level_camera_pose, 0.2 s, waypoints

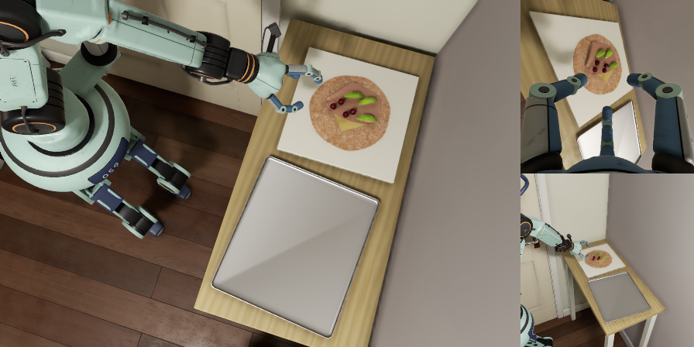R 92 878 429, 76 64 7, 38 -37 -85, 66, tips 0 -41 147, 35 21 147, -35 20 147. Base. Camera 1036, 0 97 25, 100 0 0
R523719357576564507538463415066t500500500i500500500m500500500 B500500500

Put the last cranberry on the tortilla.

R518716357576564507538463415066i499500500
